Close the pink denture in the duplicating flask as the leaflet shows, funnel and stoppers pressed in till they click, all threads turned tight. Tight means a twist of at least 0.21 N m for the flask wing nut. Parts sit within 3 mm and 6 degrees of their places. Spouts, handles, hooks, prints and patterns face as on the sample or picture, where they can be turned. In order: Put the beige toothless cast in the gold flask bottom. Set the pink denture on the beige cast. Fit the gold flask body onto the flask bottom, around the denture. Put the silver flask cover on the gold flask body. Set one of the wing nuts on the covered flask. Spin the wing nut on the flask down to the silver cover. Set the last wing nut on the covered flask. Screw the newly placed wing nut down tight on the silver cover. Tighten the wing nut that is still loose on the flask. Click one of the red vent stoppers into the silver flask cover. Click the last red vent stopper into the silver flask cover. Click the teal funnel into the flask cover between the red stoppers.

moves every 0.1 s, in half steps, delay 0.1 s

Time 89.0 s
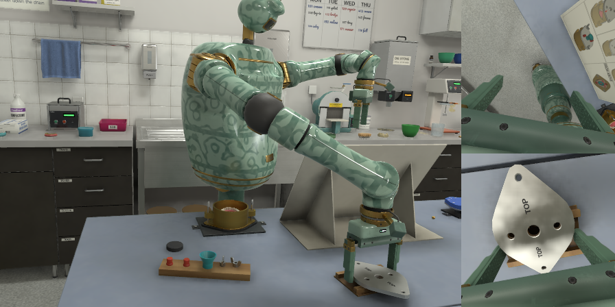C511 R582608442501600495407499464110e519518460 L616538584499600499448499414110e616482657

hold
hold
R500498498
R501498496
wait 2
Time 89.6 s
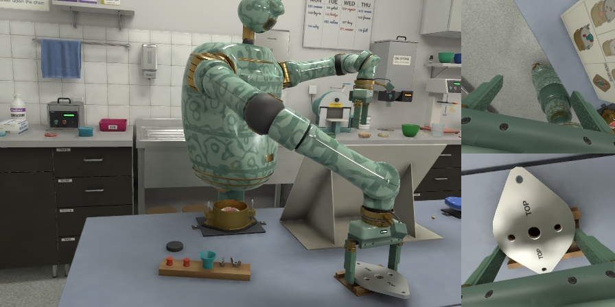C511 R582608442501600495407499464110e519518460 L616538584499600499448499414110e616482657

hold
R500498500500500500482
hold
hold
hold
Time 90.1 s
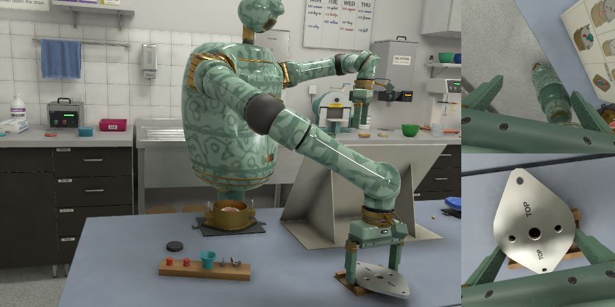C511 R582608442501600495407499464109e519518460 L616538584499600499448499414110e616482657

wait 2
R500490500502500500500
R498480502504500501500
R498472502506500501500
R498474502506500501500
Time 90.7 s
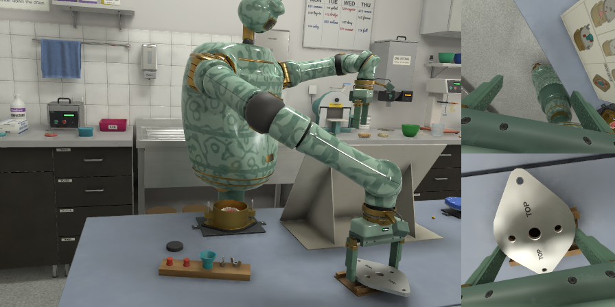C511 R582605442500600498407499464109e519517459 L616538584499600499448499414110e616482657

R500480502
hold
hold
hold
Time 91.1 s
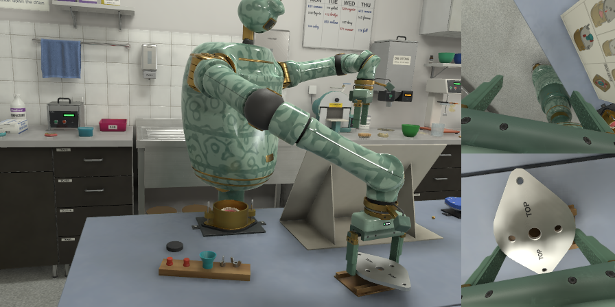C511 R582602442500600500407500464109e519516459 L616538584499600499448499414110e616482657

R498468500
R498436500
R498416500
R498416502
